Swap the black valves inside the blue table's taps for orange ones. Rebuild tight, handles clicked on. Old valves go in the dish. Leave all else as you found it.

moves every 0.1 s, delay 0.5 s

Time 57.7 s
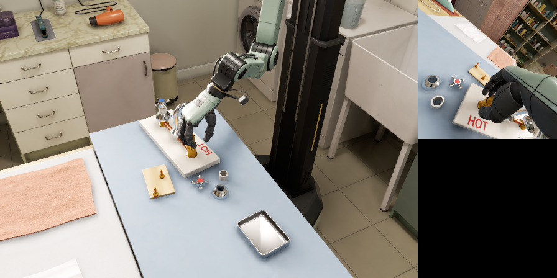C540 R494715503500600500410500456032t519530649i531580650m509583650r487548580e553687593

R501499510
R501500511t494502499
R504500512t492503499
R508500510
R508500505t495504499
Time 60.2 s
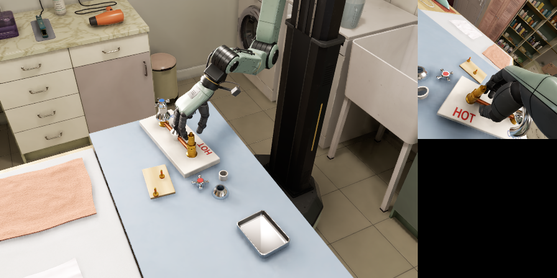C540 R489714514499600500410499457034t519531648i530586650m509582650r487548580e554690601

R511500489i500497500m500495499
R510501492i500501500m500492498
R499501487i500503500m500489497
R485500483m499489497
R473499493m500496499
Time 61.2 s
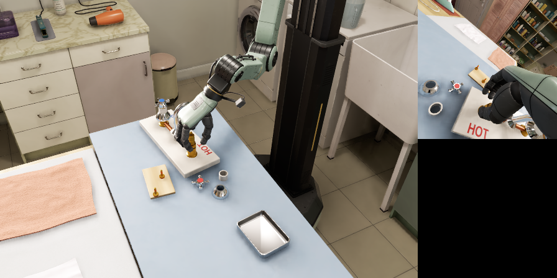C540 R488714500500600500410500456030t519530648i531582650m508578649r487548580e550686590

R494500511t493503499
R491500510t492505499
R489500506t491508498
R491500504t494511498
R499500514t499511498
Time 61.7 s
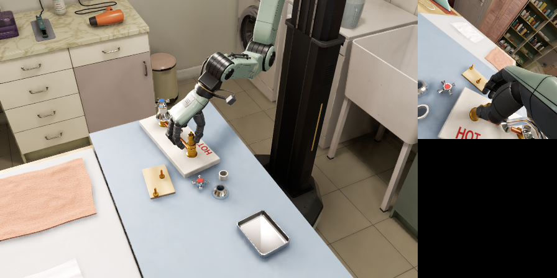C540 R485714505500600500410500456035t524527649i531582650m508582650r487548580e549686593

R509500520t502508499
R516500503t504500500
R517500483t504496501
R510500482
R503501492t502497501
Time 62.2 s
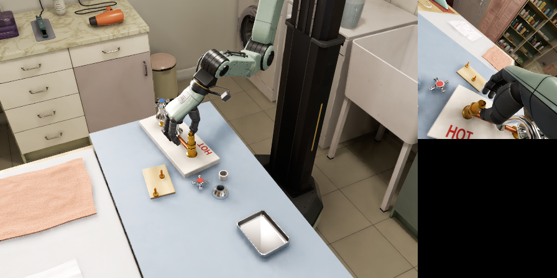C540 R482714510500600500410500456030t514533648i531582650m508582650r487548580e549687596

hold
hold
hold
R499500499
R493501496
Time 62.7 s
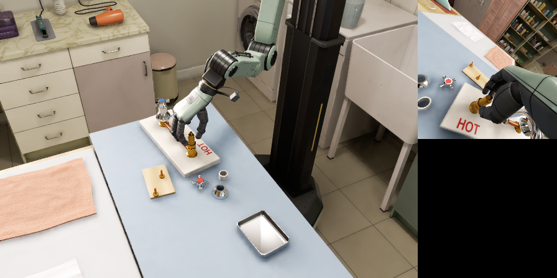C540 R488714507500600500410500456032t519531649i531582650m508582650r487548580e551688595

R488500494
R491500498
R495500502
R496500503t499507499
R496500504t498508499
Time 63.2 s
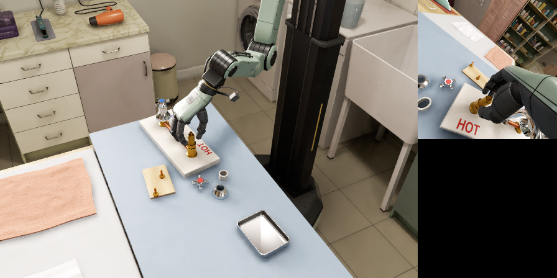C540 R486714506500600500410500456034t519529649i531582650m508582650r487548580e551687594

R499500512t498510498
R503500519t498511498
R512500516t500508498
R518500507t500499500
R514500498t501496501
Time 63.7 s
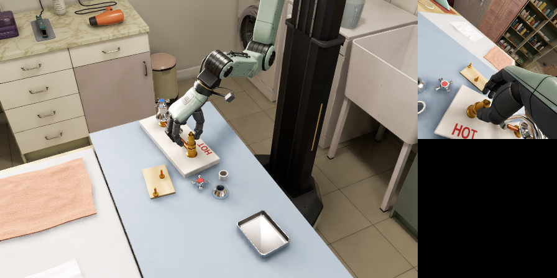C540 R484714507500600500410500456038t520524650i531582650m508582650r487548580e549687594

R507501493
R507501490
R507501490i499493499
R499500491i499492499
R490500493500502500500
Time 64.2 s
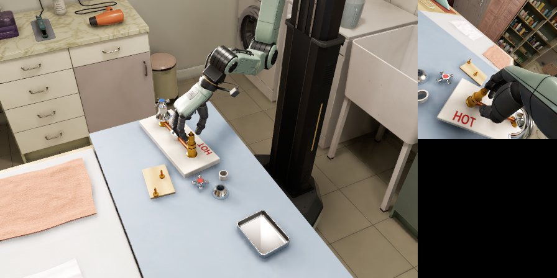C540 R489714513499600500410499457032t519533648i531586650m508582650r487548580e553689599

R491500495500515500500i499496500
R496500498500529500500i500501500
R500499499500536500500i500503501
R501499499500539500500
R501499500501539500500
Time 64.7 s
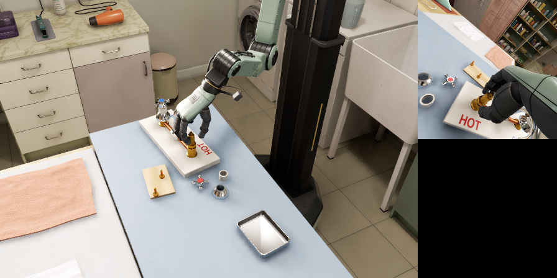C540 R488714508500600500408500461031t520531649i530579649m508582650r487548580e552688595

R500499500501526500500
hold
hold
hold
hold
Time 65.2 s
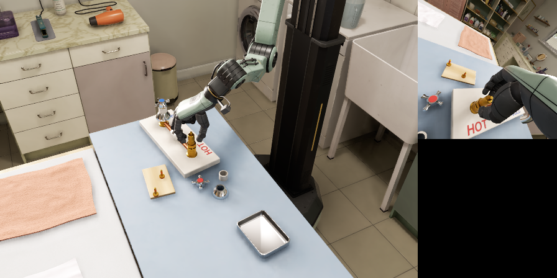C540 R488714507500600500404500527032t520531649i530582650m508582650r487548580e550682581

hold
R500501500500511500500t500503500i500495500m500497500
R500501500500521500500t500505500i500493500m500495500
R499500500500515500500i500493500m500495500
Rt500504500i500493499m500495500
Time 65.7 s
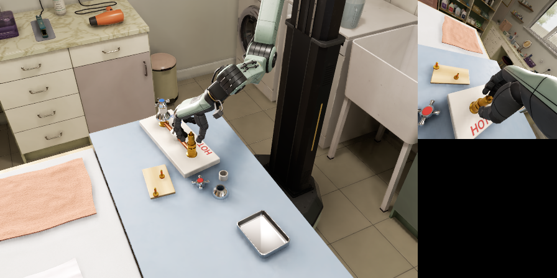C540 R488714507500600500405500530032t520531649i530582650m508582650r487548580e549681579

Rt500504500i500493499m500495500
Rt500504500i500494500m500495500
Rt500499500i501500500m500495500
Ri500501500m500495500
Rt500503499i500497499m500499499
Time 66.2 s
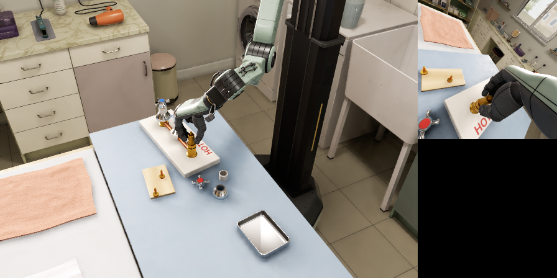C540 R488714507500600500413500549019t520536649i530573650m508576650r487548580e547678574

Rt500510498i499493499m500497498r500500498
Rt501514497i499492498m500495497r500500496
R500500500500497500500t501515496i498492497m499494497
R500500500500482500500m499493497r500500496
R500500500500466500500r500500497
R500500501500460500500t501515495i499492497r500500497
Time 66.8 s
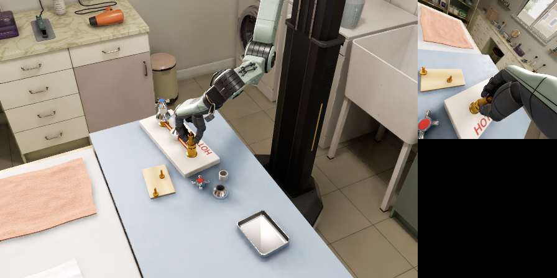C540 R488714507500600500412500548014t520538649i531569650m508571650r487548579e547678574

R500500500499460500500t501517495i499491497m500492497r500501497
R500500500499461500500t501520493i498489496m500491496r500501497
R500500500499463500500r500501497
R499500500499464500500r500501497
R499500500499465500500
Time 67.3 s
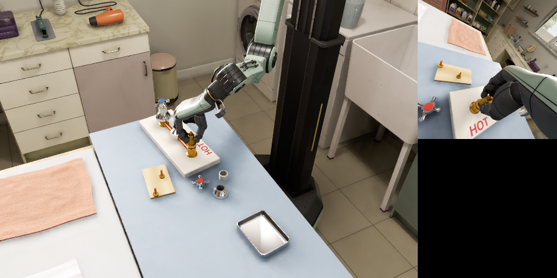C540 R488714507501600501400501500012t520539648i531569650m508571649r487548573e550683584

R499500500499466500500
R499500500500466500500r500502499
R499500500500466500500
R499500499500466499500
R499500499500466499500
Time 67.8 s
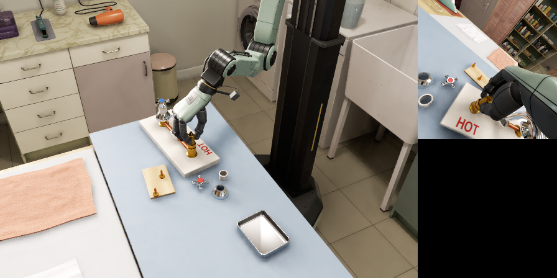C540 R488714507500600500420500440011t520539648i531569650m508570649r487550569e551688597

R500500499499465499500
R500500499500464499500
R499500499500463499500m500493497
R500500500500461499500
R500500500500459499500
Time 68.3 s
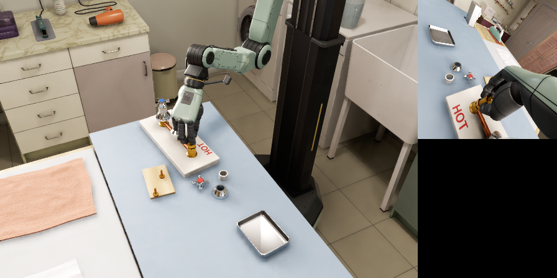C540 R488714507499600500480500402011t520539648i531568650m508570649r487552568e544687598

R500500499501458499500
R500500500501457499500
R500500500501458499500
R500498499501471499500
R501496499501488500500
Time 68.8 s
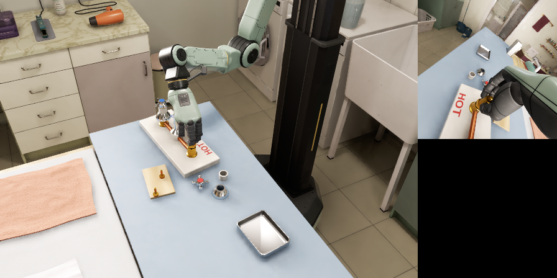C540 R488714507499600499545500411011t520539648i531568650m508570649r487552568e530680589

R501496500501497500500
hold
hold
hold
R500492500
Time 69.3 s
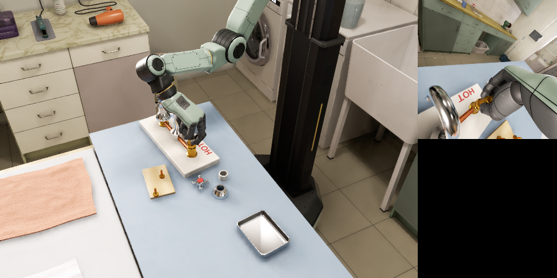C540 R488714507500600500587500451012t520539648i531569650m508571650r487552568e519668578

R501484500500501500500
R510483499500507500500
R520487498500513500500
R527498496500516500500
R531508494500517500500
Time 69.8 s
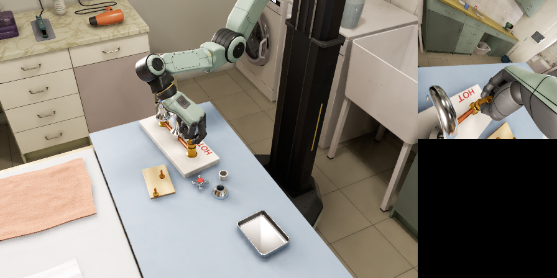C540 R488712507500600500588500452011t520539648i531569650m508571650r487552568e519668577

R532514494500518500500
R532516495500518499500
R531518495499518499500
R530518495499518500500
R529519496500518500500
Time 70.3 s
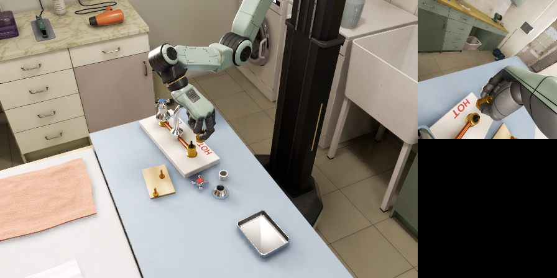C540 R499708505500600500574501432011t519539648i531569650m508571650r487552568e529676582

R528520496500518500500t503519494i497489496
R524523496499518500500
R520524497499517500500
R512520498500512500500
R504514499500507501500
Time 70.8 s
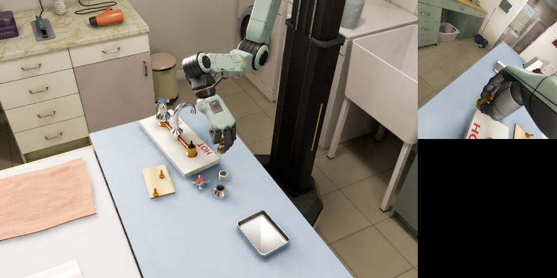C540 R516718502500600501545500411011t519539648i531569650m508571650r487552568e545686594

R500507500
R500503501499501500500
hold
hold
Rt502515496i499491497m499494498
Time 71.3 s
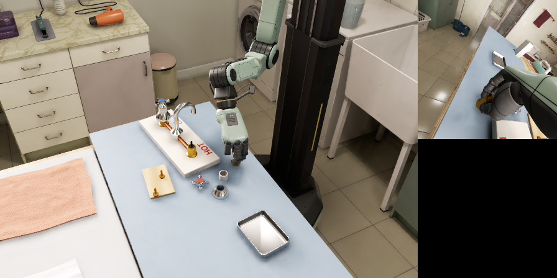C540 R525729501500600500520500402012t520539648i531569650m508571650r487552568e555690602

R499501499t501505499i500497499m500498499
Rt500499500i500501500m500501500
R500501500
Ri499501500m500501500
Rt500500499i499501500m500501500
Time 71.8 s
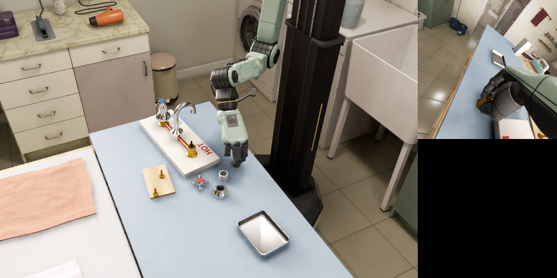C540 R525730501500600500519500402012t520539648i531569650m508571649r487552568e555690603

Rt500498500i500503500m500503500
R500499500t500493500i500509500m500508500r500499503
R500489500t500489500i500514499m500512500r500499506
R500479500t500490500i500512500m500511500r500499506
R500475500t500495500m500506500r500499506
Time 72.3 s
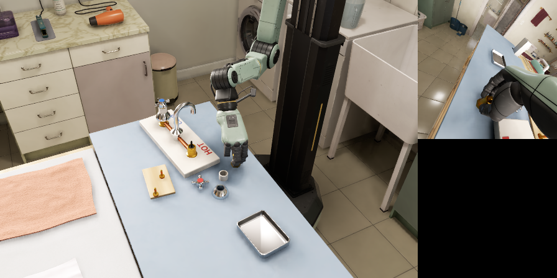C540 R525730501500600500519500402016t520537648i531571650m508572650r487552568e555690603

R500478500t500499500r500498505
R500487500r500498505
hold
hold
hold
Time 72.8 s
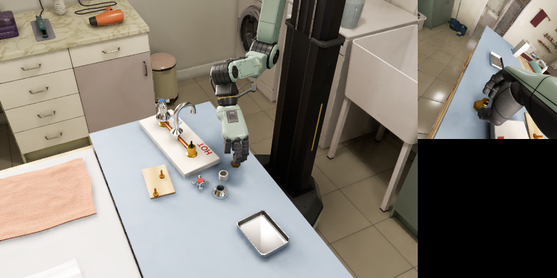C540 R525723501500600499519499402041t520526648i531585650m508586649r487550574e555690602

hold
Rt499496501i499506501m500495498
Rt499485503i496519503m498480485
Rt500472501i495531500m499469464
Rt501468498i494531497m500473453
Rt501476497i493520496m501488463
Ri494508497m501498477
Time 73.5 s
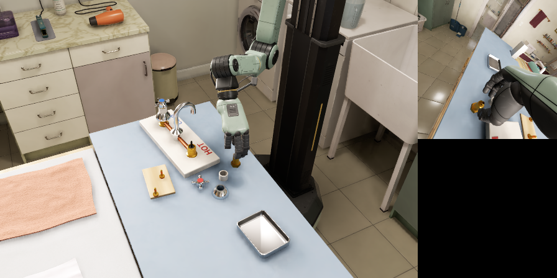C540 R525719501500600500519500402042t519525648i530587650m508585649r487548579e554689601

hold
Rm500500495
R499499500501501500500t500505501i500499500m500500498
R495495501500505500500t500509501i500497500
R489491502500510500500t500511501i500495500
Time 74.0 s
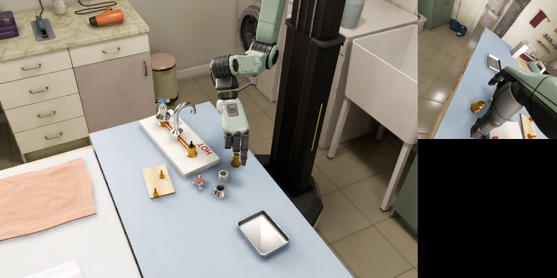C540 R525719501500600500519500402081t520488648i521624649m507552595r487548579e554689601

R479490504500515500500t499511500i499494499
R470491505500517500500t499511500
R466493506500517500500t500511500i500499498
R465494506500517500500t500511500i500498499
R465495506500518501500t500511500i500494500
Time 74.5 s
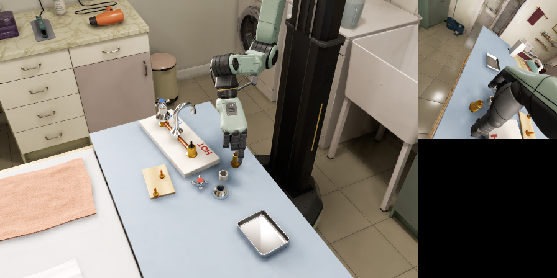C540 R523717501500600500511500401067t520496649i520612652m508553590r487548579e554690601

R465496506500518501500t500510500i500491500
R466497507500518501500t500510500i500490500
R467497506500518501500t500509500i500491500
R473497505500517501500t500508500i500490500
R481497503501516500500t500508500i500490500
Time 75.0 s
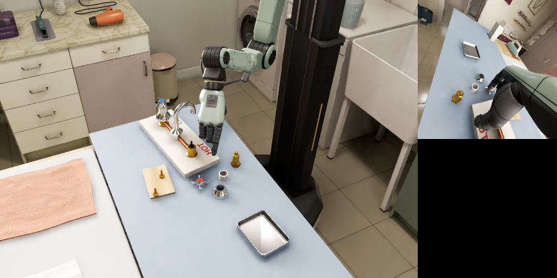C540 R504714504501600500478500402047t519513649i519606650m508553590r487548579e551689601

R490499502501511500500t500509500i500489500
R497499500500504501500t500502500i500493500
Rt500503500i500493500
R501500500i500496499
Rt501508498i502490498m500500498r500500499
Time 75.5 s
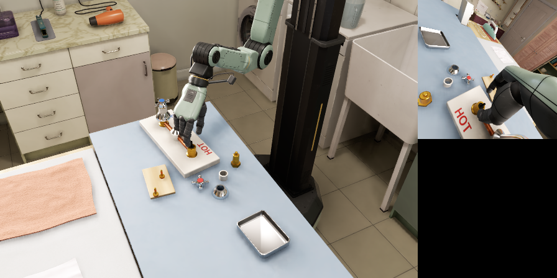C540 R488712507501600500447500415026t519526649i519591650m508552590r487548579e548688599

Rt500501500i500497500m500500499r500500501
R500503500t500502500i500497500r499500500
R500509500t499499501i499501501m500500501r500500501
R500512500t500504500i500497500
R500512500t500504500i501495500
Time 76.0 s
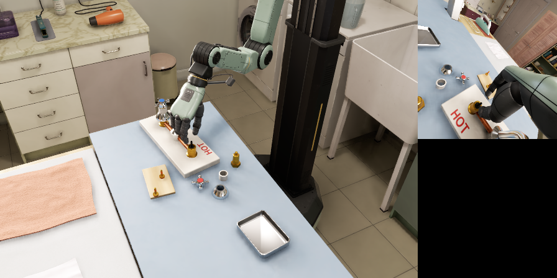C540 R487712507500600500444500417011t520535648i521578649m508552589r487548579e548688599

R500510500t500505500i501494500
R500507500t500504500i501495500
R500503500t500504500i500495500
Rt500504500i500495500
Rt500504500i501495500
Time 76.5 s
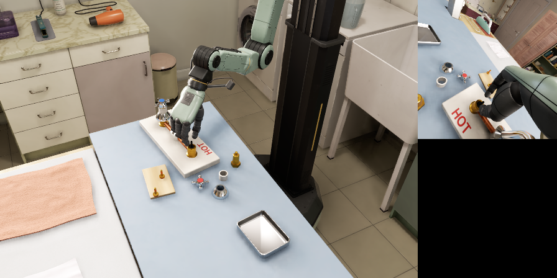C540 R487717507500600500444500417007t520537649i521575650m508552589r487548580e549688600

Rt500504500i501495500
Rt500505500i501495500
Rt500501499i500498499
R500501500t500505498i500495498m500500499r500500498
Rt501509497i501491496m500500496r500500496
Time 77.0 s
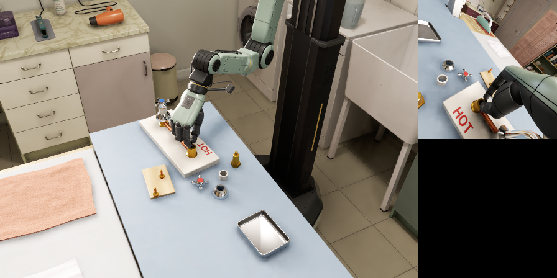C540 R487718507500600500444500417000t520543649i522568650m508552589r487548580e549689600

Rt501510497i502490497
Rt501510497i502490497m500500496r500500496
R501496500m500500496r500500497
R502488498500499500500m500500496r500500497
R508484489499497500500m500500496r500500497
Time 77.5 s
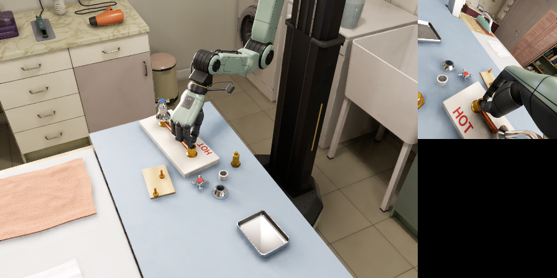C540 R487718507500600500444500417000t520544648i522566650m508552588r487548578e549689600

R519489474499495501500
R528496462499494501500m500500496r500501497
R532500457498493501500
R532503457498493500500m500501497r500501497
R532504457497493500500
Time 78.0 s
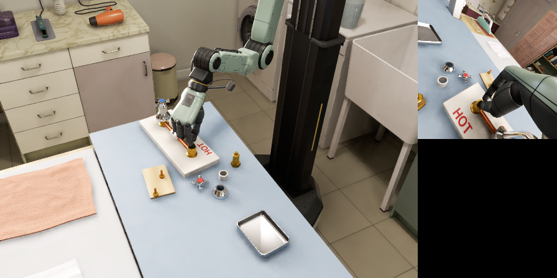C540 R489714505500600499446499416000t519545648i523565650m508553581r487549573e548688599

R531504457497493501500t502509497m500501498r500501498
R532504457497493501500
R532504457497494500500r499502499
R532504457497494500500
R532504456497493501500
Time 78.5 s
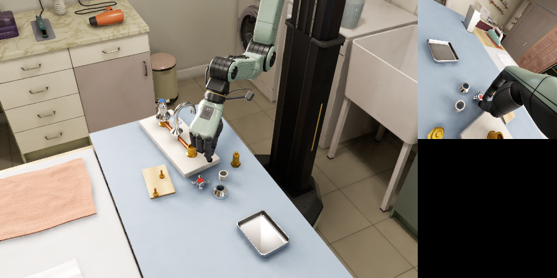C540 R506714482499600497457496410000t519545648i523565650m508553577r487550569e550685588

R531504457497493501500
R531503457497493501500
R532504457497493501500
R531506458497493500500
R528508461497493500500
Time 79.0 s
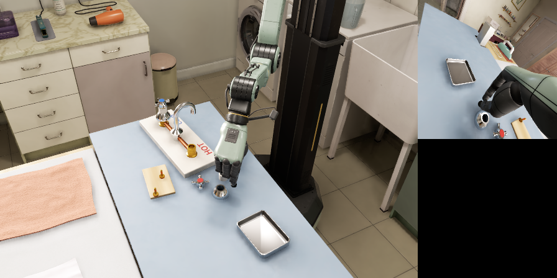C540 R524717458498600493469492405000t520545648i523565650m508554575r486552567e553678574

R521509470497494500500
R511511484497496500500
R504510495498497500500
R500505499
R499501500
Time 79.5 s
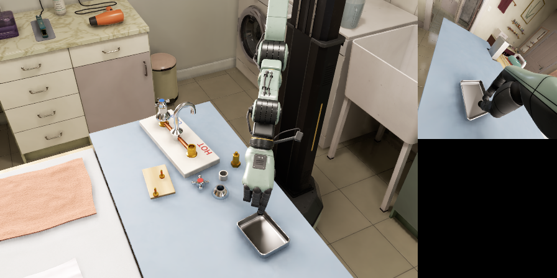C540 R541720435498599489482489402000t520545648i523565650m508554575r486552567e556666556

hold
hold
R500506501
R500511501
R500512501
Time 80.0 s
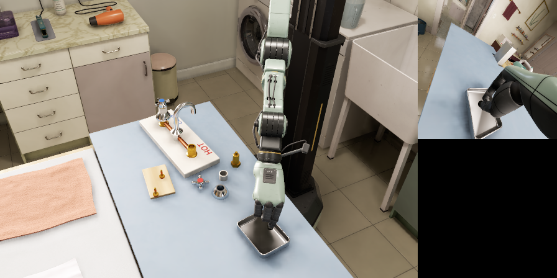C540 R545724430498599487487486402000t520545648i523565650m508554575r486552567e557663553

R499509499
R500507500
R500504500
hold
hold
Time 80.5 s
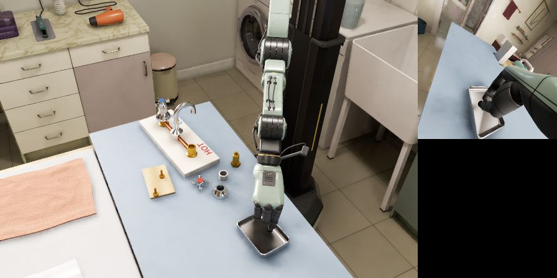C540 R545727430499599487487486402000t520545648i523565650m508554575r486552567e557663552

hold
hold
R500501500t501505499i500495498
Rt500501500i500499500
Rt500499500i500501500
hold
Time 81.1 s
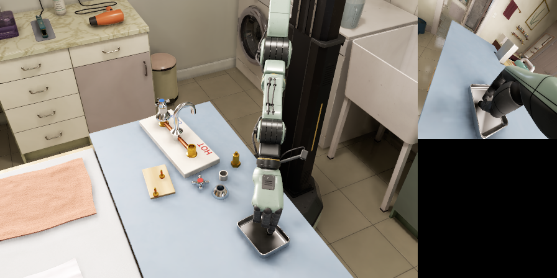C540 R545730430498599486487486402000t520545648i523565650m508554575r486552567e557662552

Rt500499500i500501500
R500498500t500499500i500501500
R500490501t500495500i499505500m500500501r500500501
R497482503t501491500i499510499m500500502r500498505
R483482512501503500500t500490500i498512499m500499509r500499506
R467487522502506500500i499508500m500499506r501499506
